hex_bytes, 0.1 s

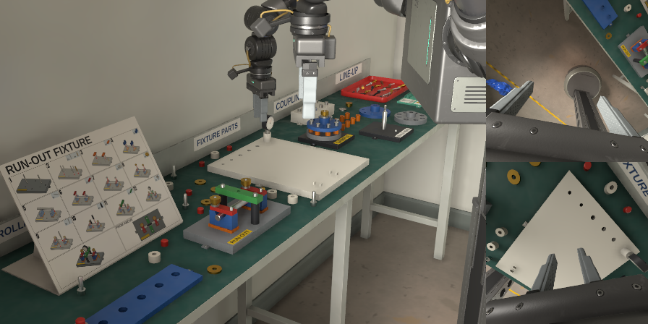R 51 627 1975, 0 100 -1, -37 1 93, 36. L 111 339 1150, 0 100 0, 2 0 100, 110. Base. Camera 781, 0 37 93, 100 0 0

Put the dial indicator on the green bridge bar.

7518F38067ED7F0738ABC800800800800800800000800800800
